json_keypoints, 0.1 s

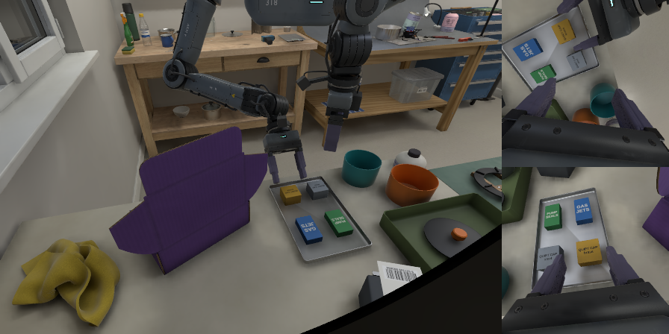R 468 0 61, 70 25 -67, 34 -94 0, 68. L 445 98 182, 0 0 -100, -97 22 0, 94. Camera 1052 -50 533, -79 -8 -60, -9 100 -1
{"right": {"points": [383.7, -30.5, 140.8, 452.6, 41.4, 60.8, 482.8, -41.3, 60.8]}, "left": {"points": [445.2, 98.5, 302.0, 389.8, 111.0, 182.0, 500.9, 85.5, 182.1]}}

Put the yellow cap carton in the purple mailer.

{"right": {"points": [393.5, -32.5, 124.9, 462.4, 39.4, 44.8, 492.6, -43.2, 44.8]}, "left": {"points": [445.3, 98.6, 302.1, 389.8, 111.2, 182.0, 500.9, 85.6, 182.1]}}
